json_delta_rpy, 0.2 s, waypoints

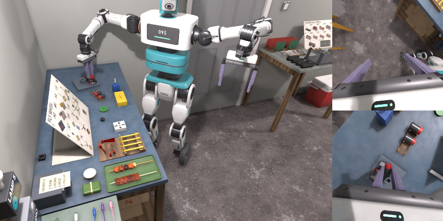R 240 -503 95, 0 0 -100, 99 -10 0, 25. L 350 472 325, 0 0 -100, 0 -100 0, 128. Base. Camera 1355 487 871, -75 -27 -60, -37 93 5

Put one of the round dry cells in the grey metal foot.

{"right": {"position": {"x": -13.6, "y": -12.7, "z": 1.8}, "rotation": {"roll": 0.0, "pitch": 0.0, "yaw": 19.2}, "grip": 0.00}, "left": {"position": {"x": 0.0, "y": 0.0, "z": 0.1}}}
